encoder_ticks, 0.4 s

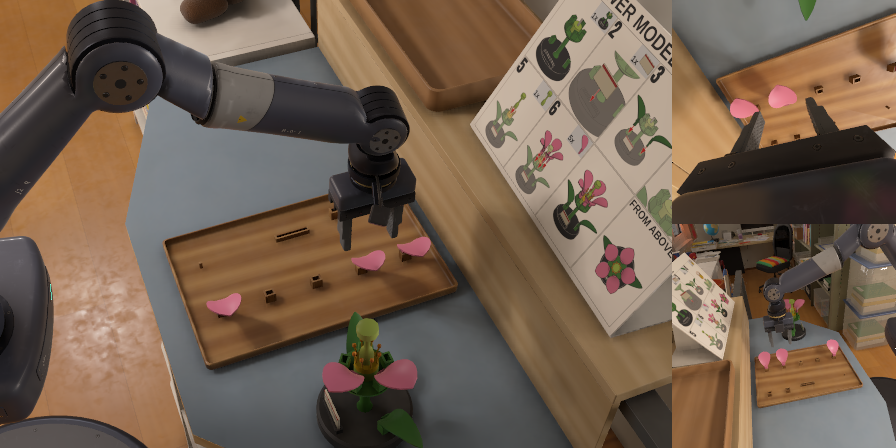R joints -6 57 56 3 68 84, 642 77 123, -1 5 -100, -98 -20 0, 62. Torso joints 523. Base. Camera 459 -800 1098, 10 68 -73, 99 -15 0
1976,2692,2684,2084,2819,2998,62,523,0,0,2048

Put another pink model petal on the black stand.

1971,2723,2690,2090,2779,2988,62,523,0,0,2048
